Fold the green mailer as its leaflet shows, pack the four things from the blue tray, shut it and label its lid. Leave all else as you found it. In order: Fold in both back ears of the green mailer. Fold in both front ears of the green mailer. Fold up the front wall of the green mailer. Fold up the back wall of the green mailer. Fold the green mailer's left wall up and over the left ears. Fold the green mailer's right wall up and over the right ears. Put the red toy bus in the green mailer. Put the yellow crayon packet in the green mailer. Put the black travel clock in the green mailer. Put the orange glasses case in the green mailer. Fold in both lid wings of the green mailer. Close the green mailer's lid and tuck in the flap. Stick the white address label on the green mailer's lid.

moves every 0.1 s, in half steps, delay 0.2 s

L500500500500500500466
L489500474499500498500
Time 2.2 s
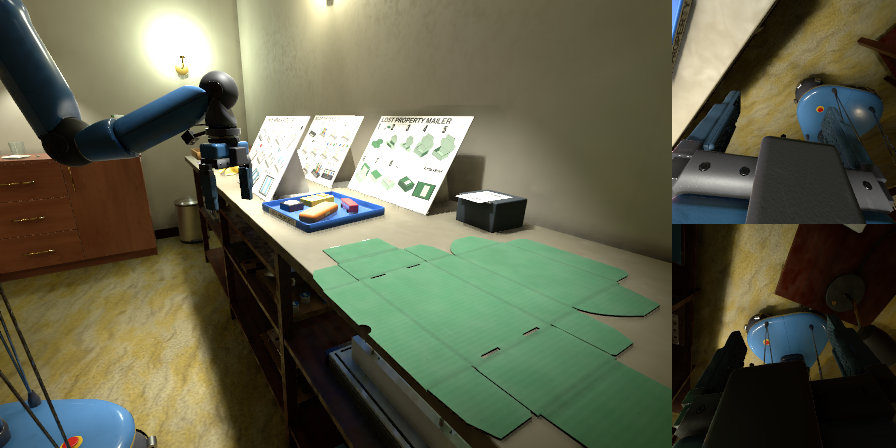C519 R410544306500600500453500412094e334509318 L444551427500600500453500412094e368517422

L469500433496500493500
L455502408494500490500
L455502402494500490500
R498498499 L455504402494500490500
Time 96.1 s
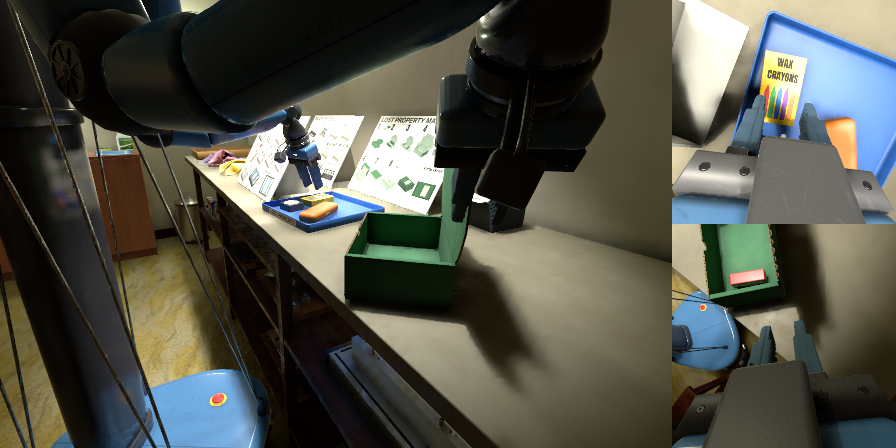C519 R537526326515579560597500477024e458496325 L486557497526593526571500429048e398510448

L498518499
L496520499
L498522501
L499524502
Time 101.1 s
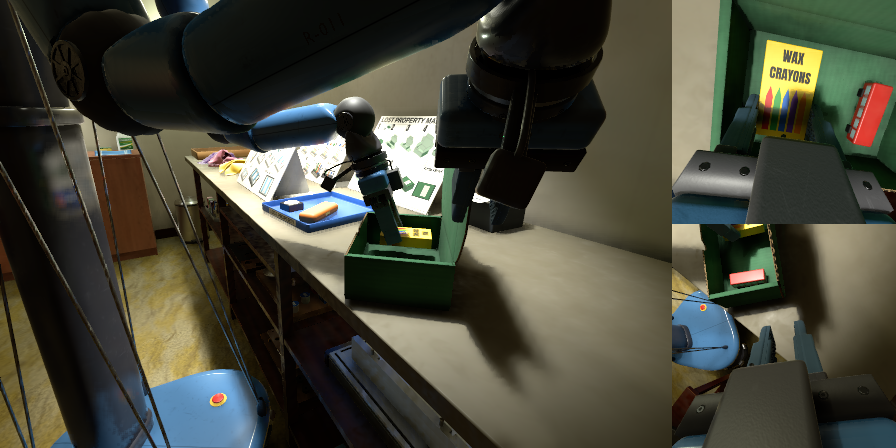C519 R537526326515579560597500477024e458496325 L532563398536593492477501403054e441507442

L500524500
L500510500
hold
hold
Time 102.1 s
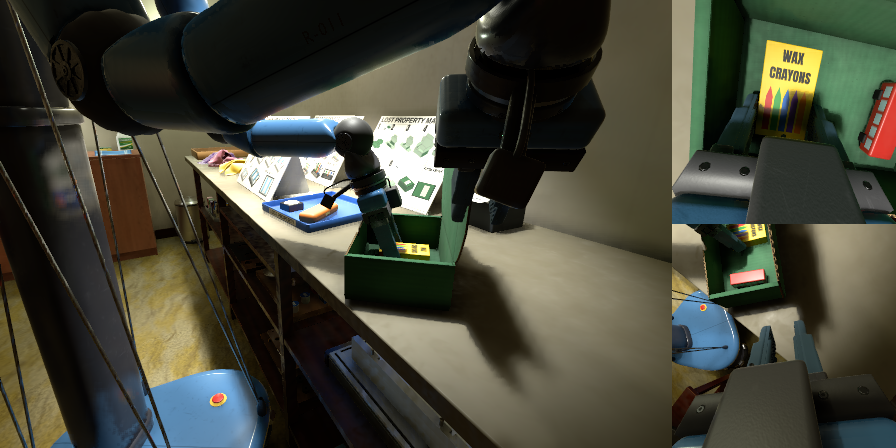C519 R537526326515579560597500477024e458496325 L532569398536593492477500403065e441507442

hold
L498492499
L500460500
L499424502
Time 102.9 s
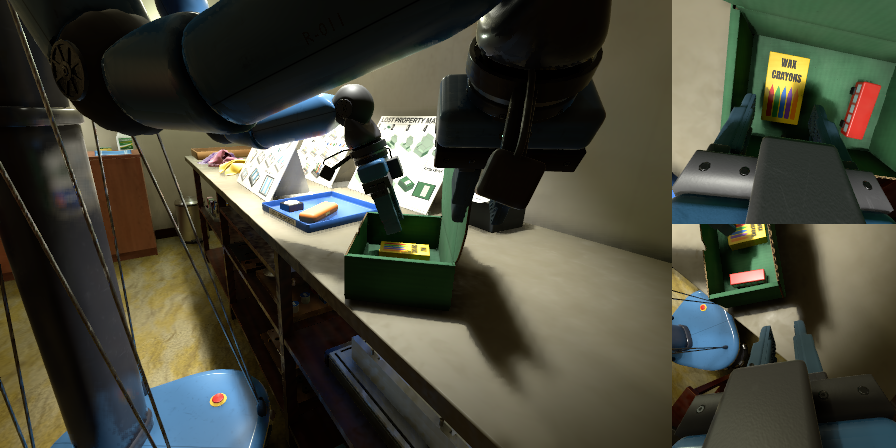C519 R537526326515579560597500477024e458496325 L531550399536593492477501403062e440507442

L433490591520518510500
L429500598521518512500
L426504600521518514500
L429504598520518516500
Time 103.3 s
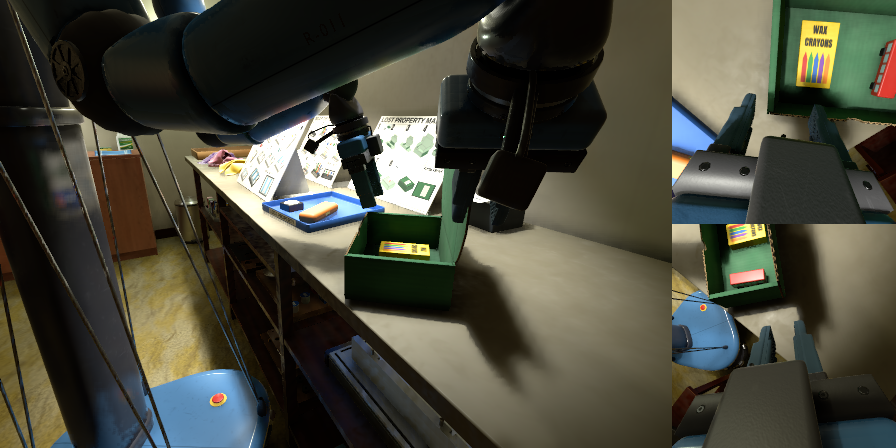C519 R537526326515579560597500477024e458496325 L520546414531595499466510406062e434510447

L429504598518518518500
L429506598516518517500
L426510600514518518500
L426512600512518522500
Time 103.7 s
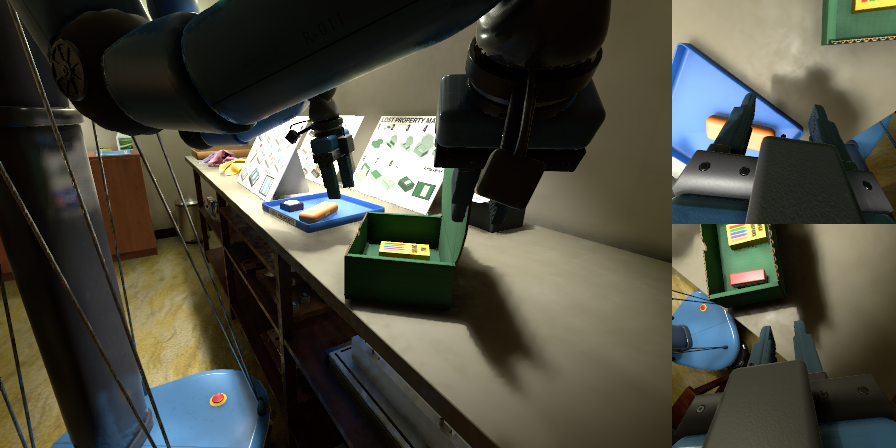C519 R537526326515579560597500477024e458496325 L504546436520598509452518414062e421512454

L427514598510518524500
L427518598506518523500
L429520598504518524500
L427522598503518526500
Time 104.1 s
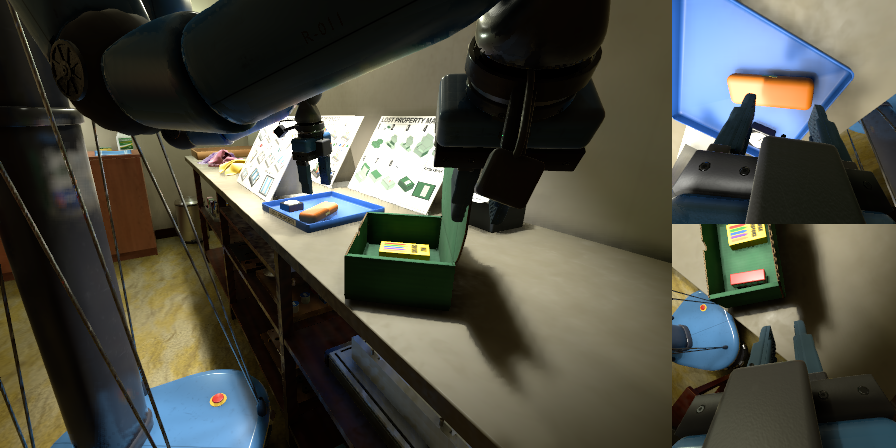C519 R537526326515579560597500477024e458496325 L489549458507599514438515423062e409512457

L427522596501518525500
L433522591500518523500
L457514556500512515500
L484506520
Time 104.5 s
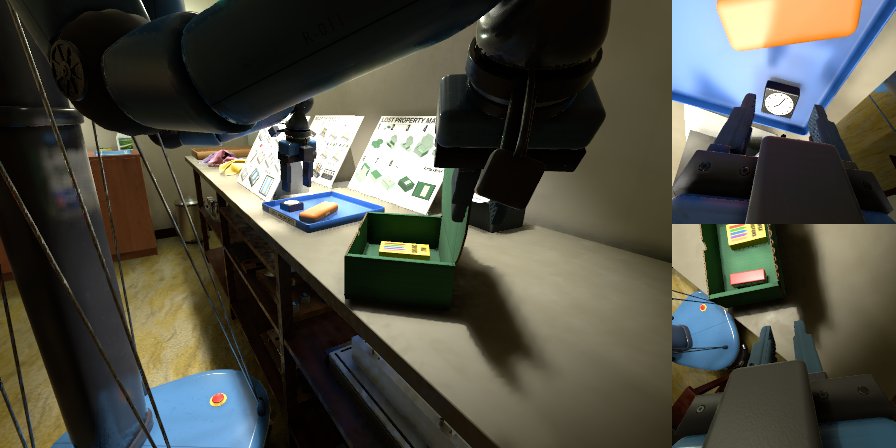C519 R537526326515579560597500477024e458496325 L472554481489598515425502434062e402511453

hold
hold
L502518501502500501506
L502538501
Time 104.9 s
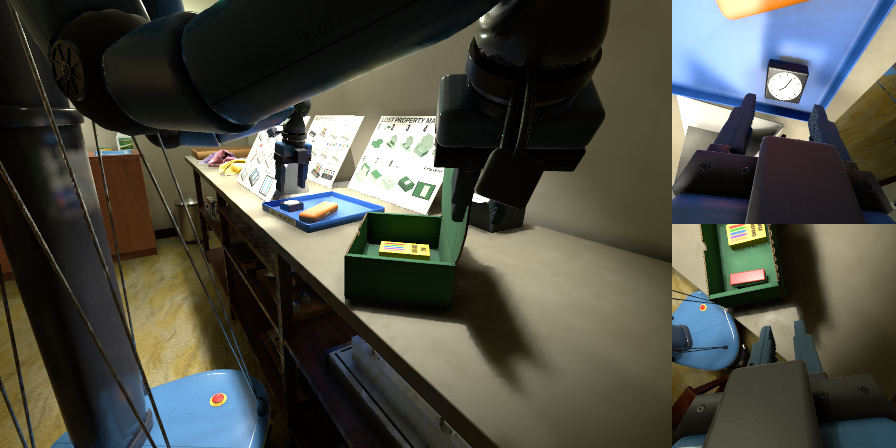C519 R537526326515579560597500477024e458496325 L470555483487598515424500435062e402511452

L500544500
L500542500
L500540500
L500534500
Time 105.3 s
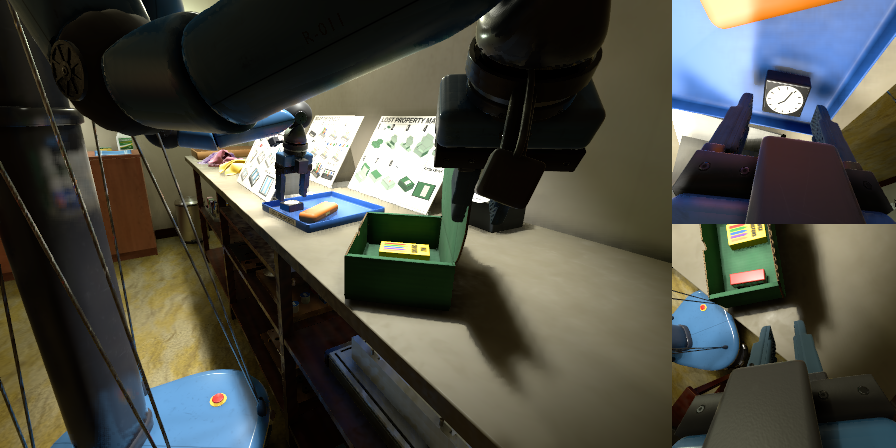C519 R537526326515579560597500477024e458496325 L470563483487598516424500435068e401511452

L500520500
hold
L500500500
hold
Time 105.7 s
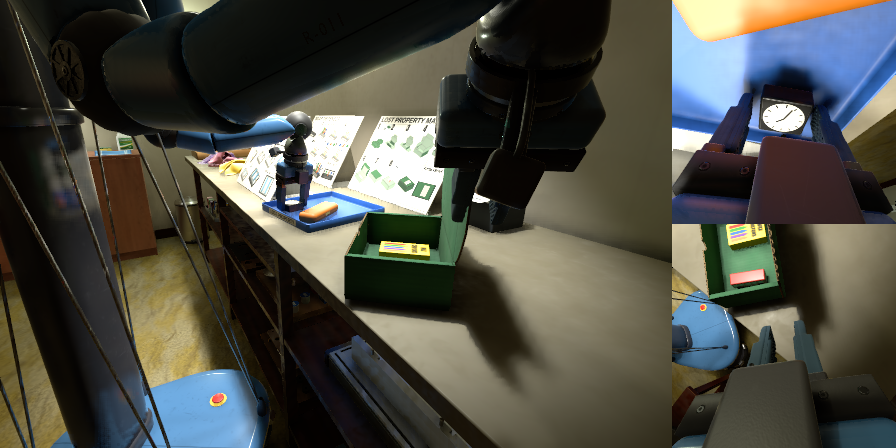C519 R537526326515579560597500477024e458496325 L470569483487598516424500435068e401511452

L500500500500500500460
L500500500500500500460
L500500500500500500460
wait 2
L500498500500500500460
L500498500500500500490
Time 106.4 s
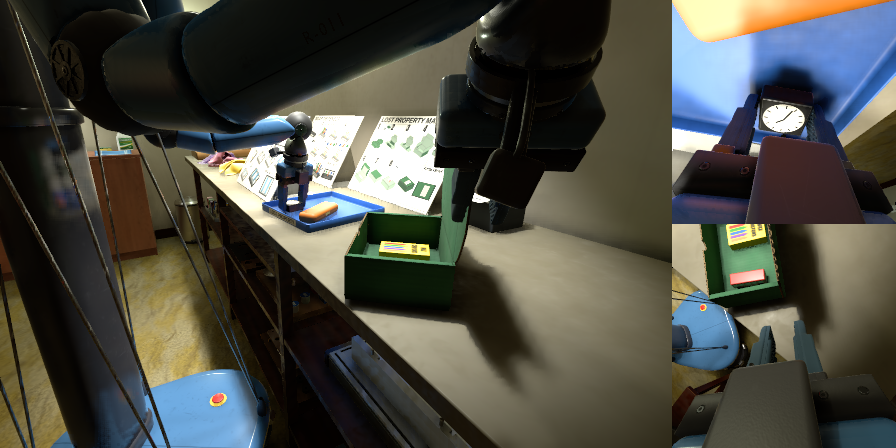C519 R537526326515579560597500477024e458496325 L470569483487598516424500435051e401511452

L500500500500500500490
L500494500500500500490
L500460500
L503426497
L511416482502506494500
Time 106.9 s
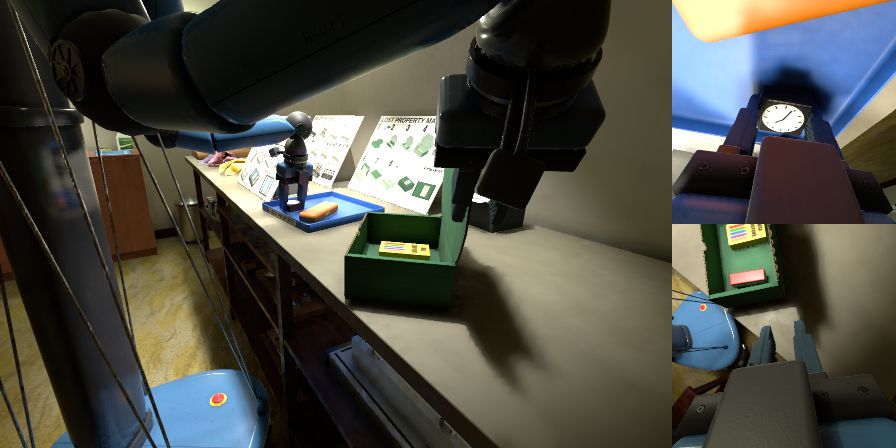C519 R537526326515579560597500477024e458496325 L470568483487598516424500435051e401511452

L522424460506512485500
L539448430509518476500
L556472404514526466500
L564486391516530465500
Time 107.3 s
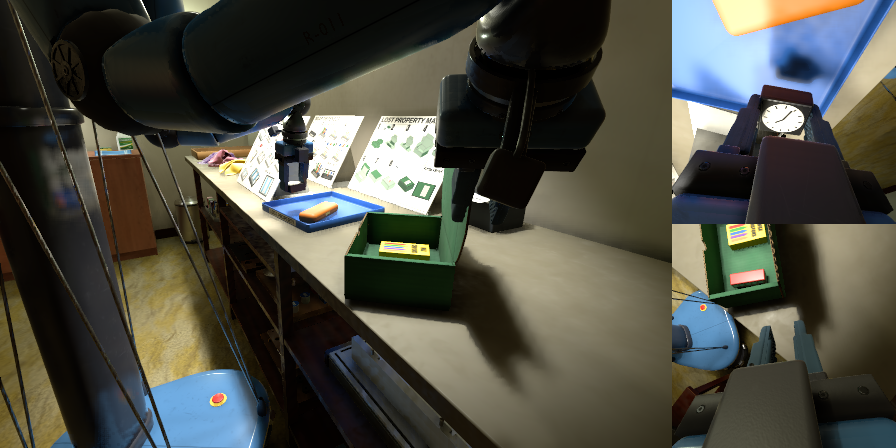C519 R537526326515579560597500477024e458496325 L474550477496598520420509440051e399511454

L567490390515530469500
L567492390515528475500
L567494390514528481500
L567498388513528489500
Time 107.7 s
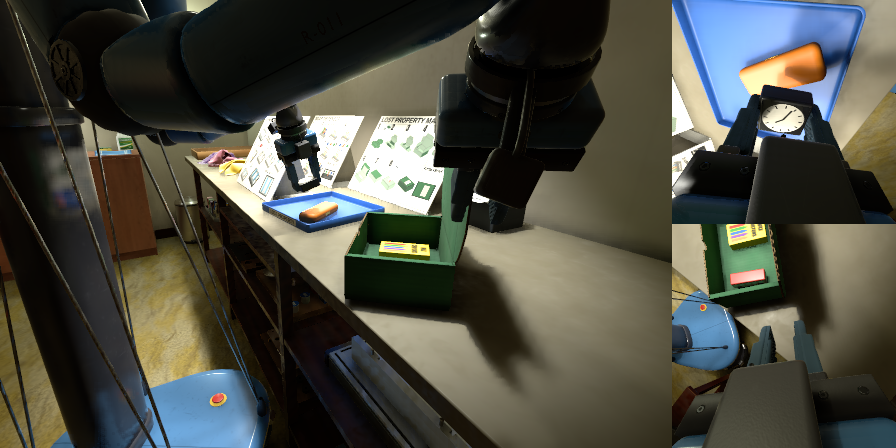C519 R536526326515579560597500477024e458496325 L486547457521593529415532458051e398510461

L565502387513528497500
L565502387511528505500
L565502389507528512500
L567504390505528520500
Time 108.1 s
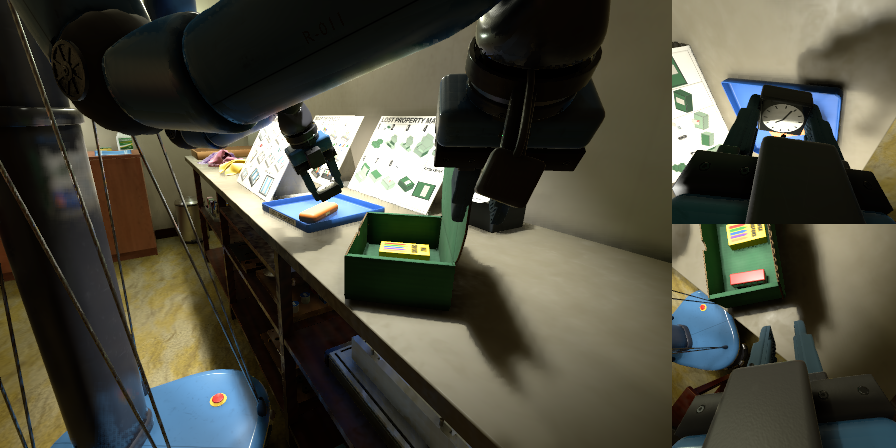C519 R537526326515579560597500477024e458496325 L500547433536588533412543480051e414512457

L564504391501526527500
L564502391499526533500
L563500395497528534500
L556500404493526533500
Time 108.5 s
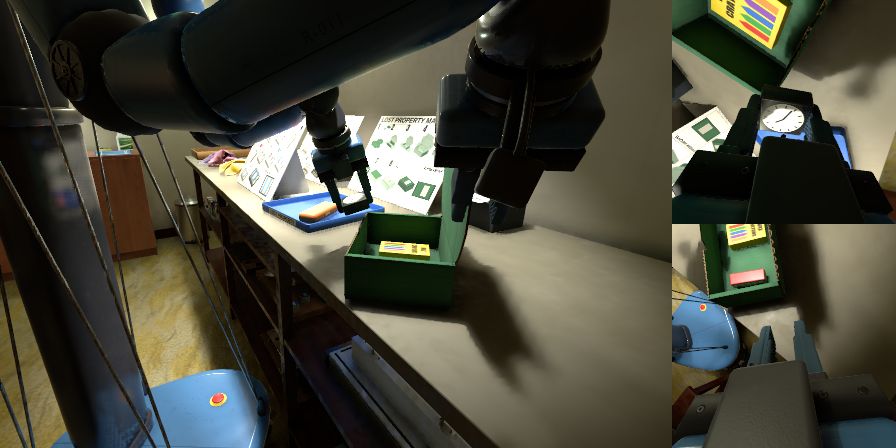C519 R537526326515579560597500477024e458496325 L514548408529591530405530501051e436508440

L551502415491522533500
L539500434492518527500
L520498466494510513500
hold
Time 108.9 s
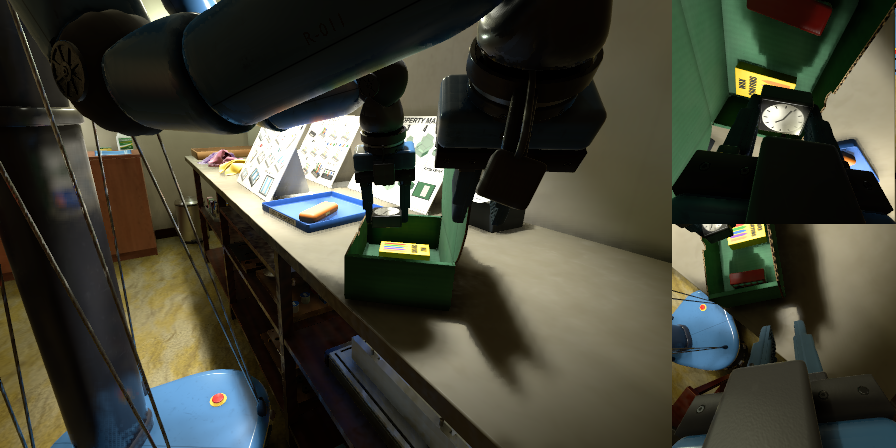C519 R537526326515579560597500477024e458496325 L527548387509597524402505519051e458494422

hold
L499498502500500500500
hold
L500510500
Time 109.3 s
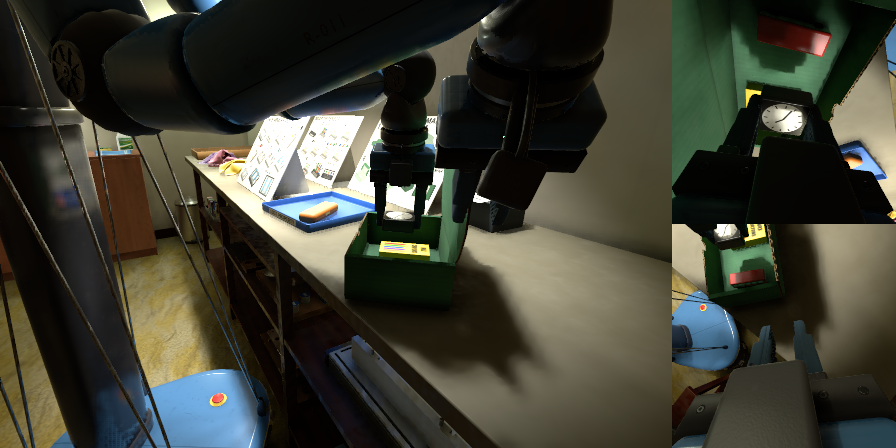C519 R537526326515579560597500477024e458496325 L529548383505598521403500523051e463489419

L498536499
L498556501
L499562502
L500558500
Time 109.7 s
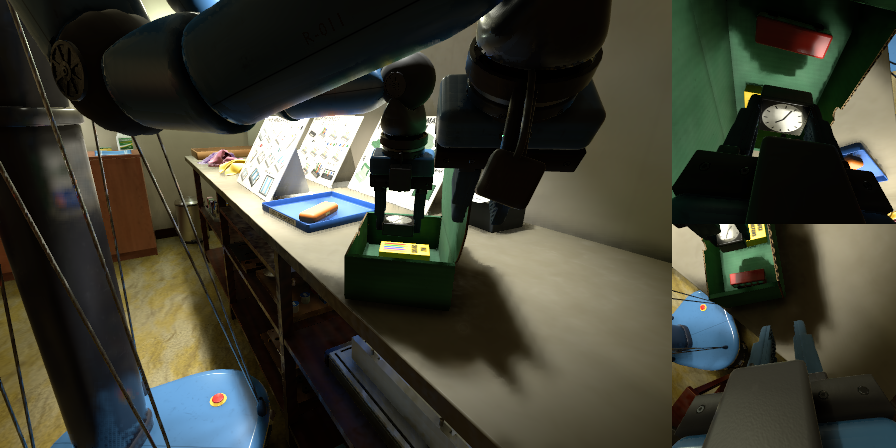C519 R537526326515579560597500477024e458496325 L529552383504598521403499523051e463489419

L500548500
L500538500
L500528500
L500518500
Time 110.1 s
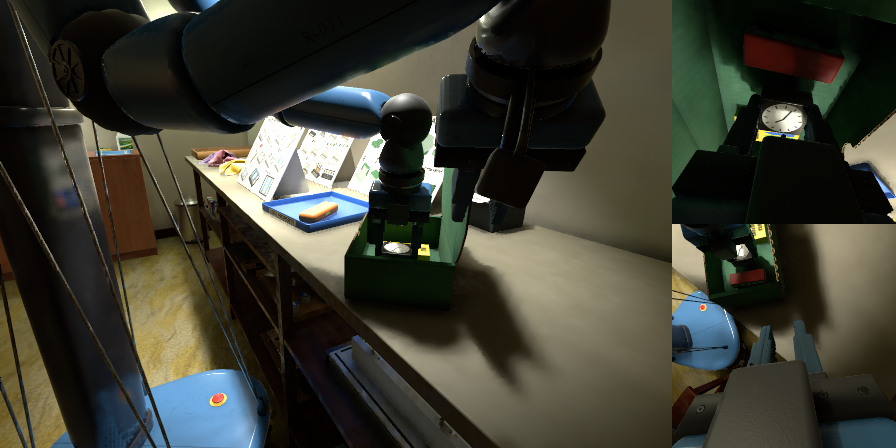C519 R537526326515579560597500477024e458496325 L529565383504598521403499523051e466486417

L498508499
hold
hold
hold
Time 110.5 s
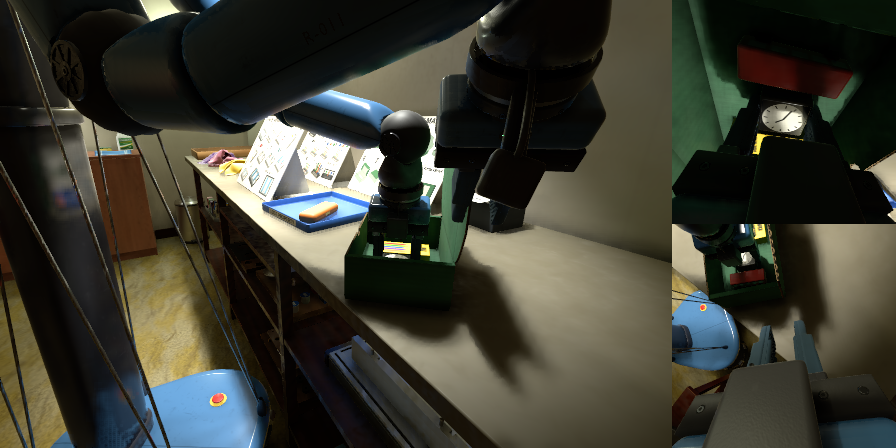C519 R537526326515579560597500477024e458496325 L529569383505598521403500523051e467484416

L498502501500500500514
L498502501500500500508
hold
hold
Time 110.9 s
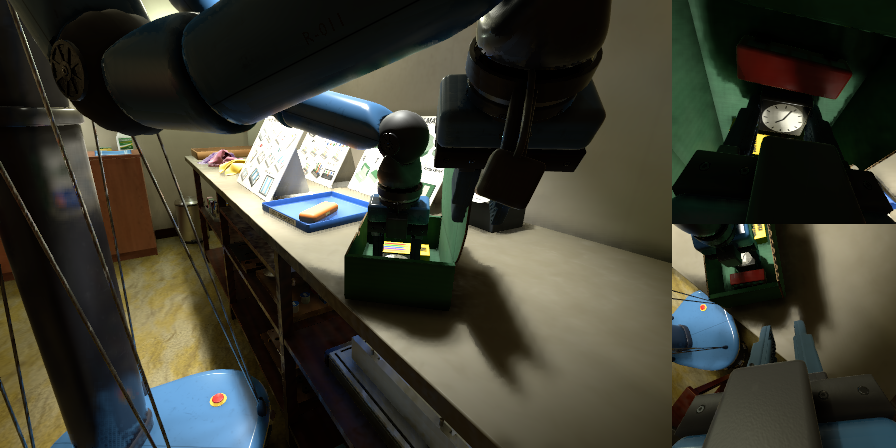C519 R537526326515579560597500477024e458496325 L529569383505598521403500523051e466485417

L500500500
hold
L500484500
L500448500
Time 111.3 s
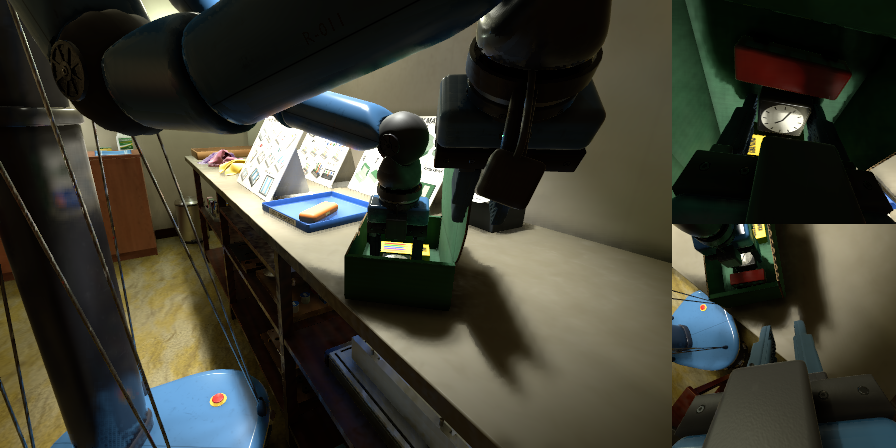C519 R537526326515579560597500477024e458496325 L529569383505598521403500523059e467485416

L500416500
L499404502
L493416517502502501500
L477444552504504499500
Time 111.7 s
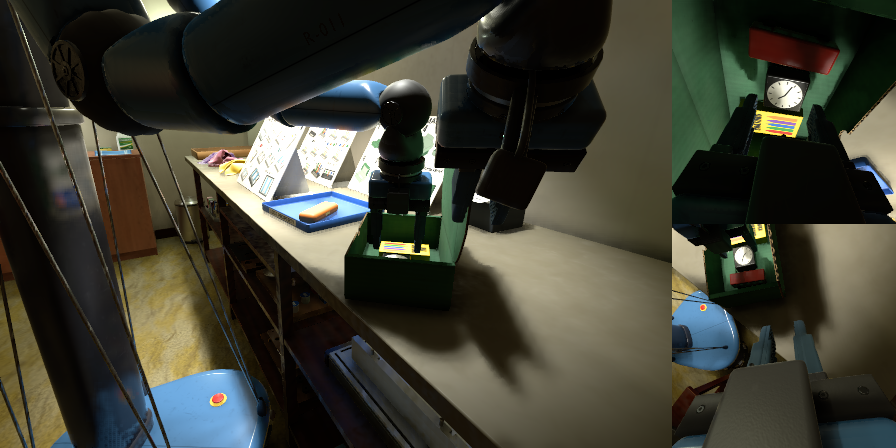C519 R537526326515579560597500477024e458496325 L529554383505598521403500523059e463489419

L461472585505506497500
L452490605505506497500
L449498612505508497500
L449502614504508499500
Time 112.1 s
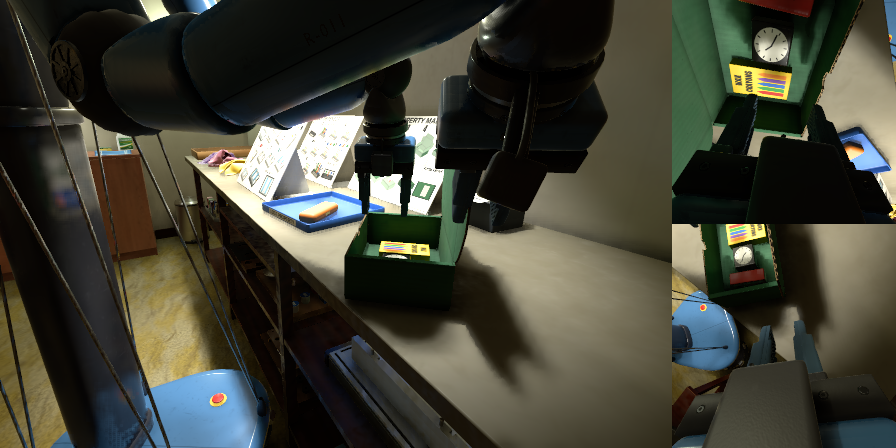C519 R537527325514579560597500477024e458496325 L524546396508597522404501527059e456497426

L448504612502508501500
L448502610497508503500
L450502611495508505500
L450504611490508506500
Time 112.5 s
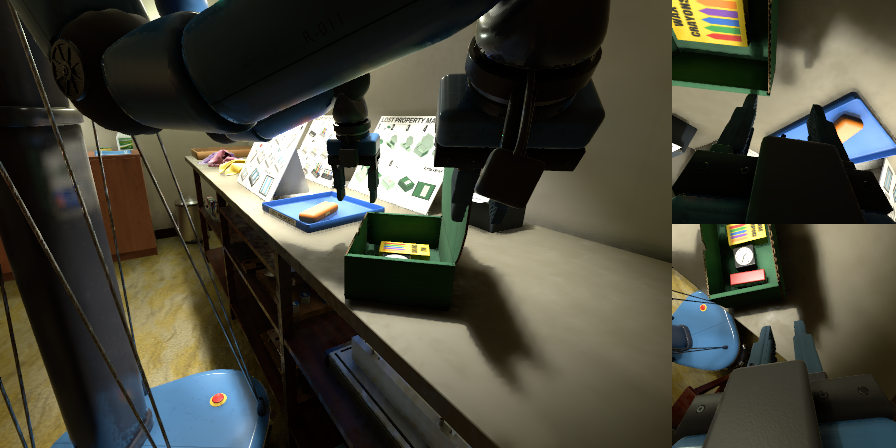C519 R537526326515579560597500477024e458496325 L511546423509597522406502533059e436509445

L450508611488508507500
L451512609485508508500
L451518607483508510500
L452528603482508512500
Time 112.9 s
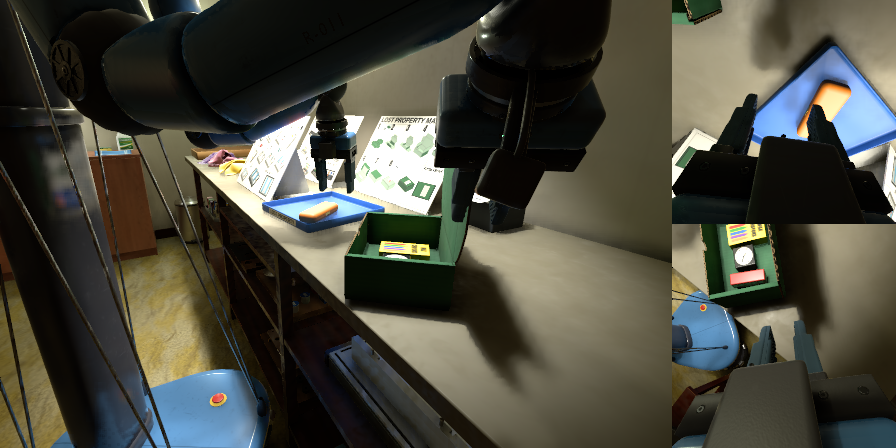C519 R537526326515579560597500477024e458496325 L501548447506599512408501539059e422512455

L459528586485506510500
L479516546491502504500
hold
hold
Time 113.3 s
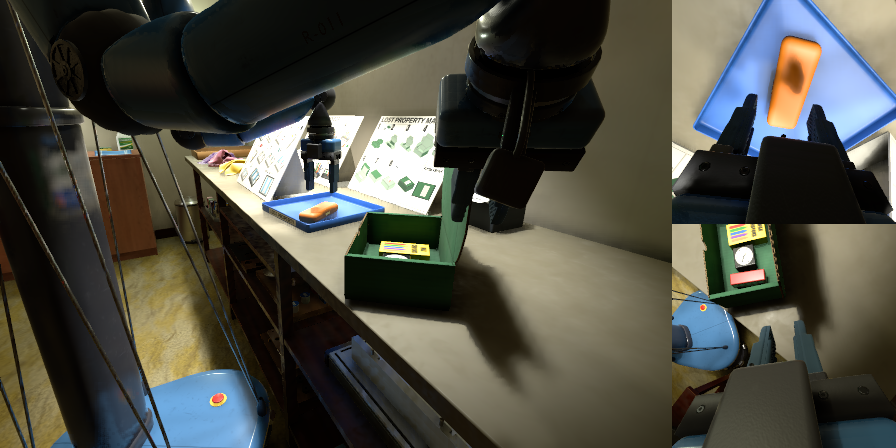C519 R537526326515579560597500477024e458496325 L493552464500600500410500543059e416512456

hold
hold
L498512501502502501513
L496526501
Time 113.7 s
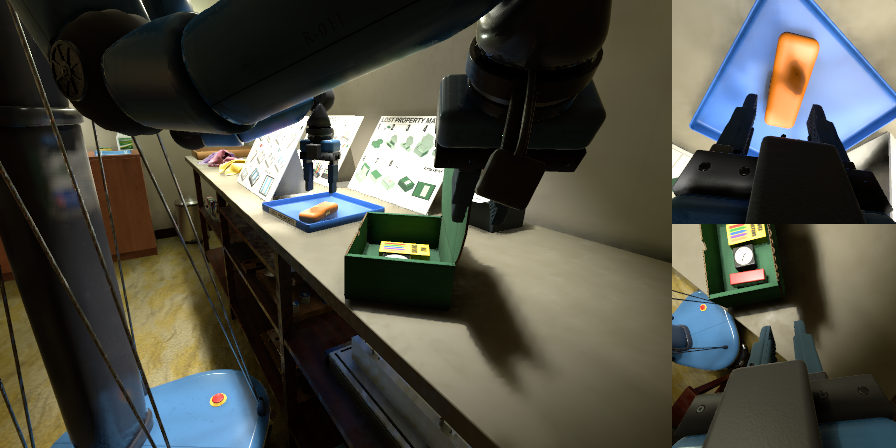C519 R537526326515579560597500477024e458496325 L493552464500600500410500543059e415512456

L496530499
L497532497
L499536498
L498540499
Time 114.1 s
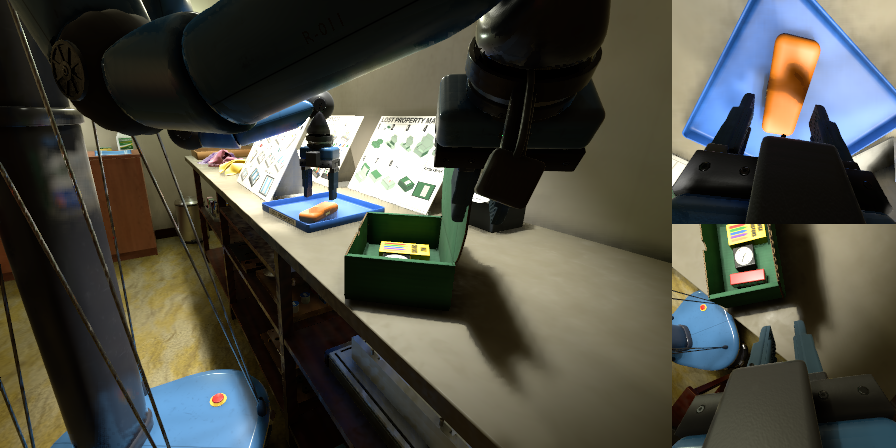C519 R537526326515579560597500477024e458496325 L492558464500600501410500544071e414512456

L498542501
L499540502
L500524500
hold
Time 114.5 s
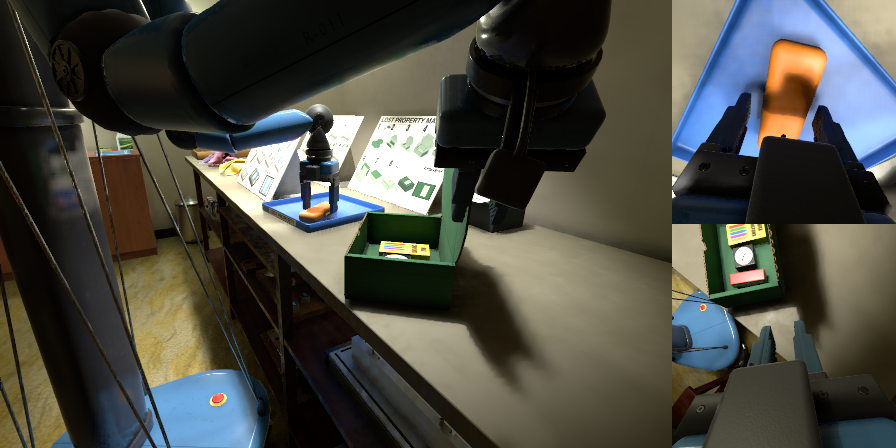C519 R537526326515579560597500477024e458496325 L492568464500600501410499544072e412512456

hold
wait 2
L500500500498500499460
L500500500498500499460
L500500500500500500460
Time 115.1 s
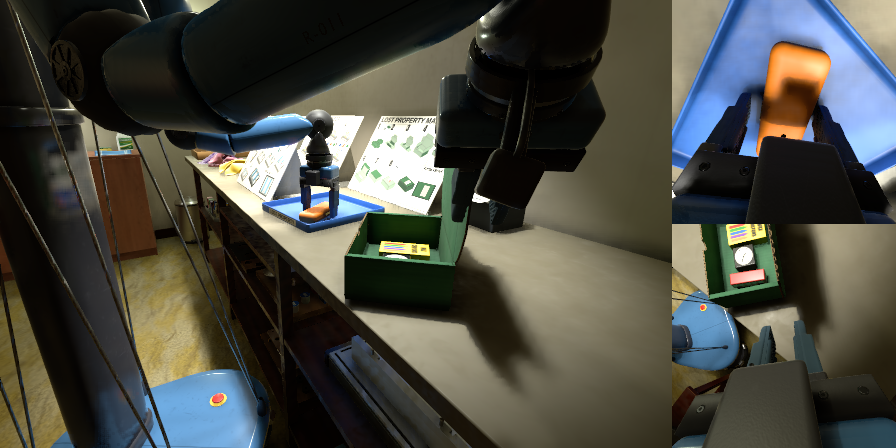C519 R537526326515579560597500477024e458496325 L492569464500600501410500544072e412512456

hold
L500498500500500500460
L500498500500500500460
L500494500500500500490
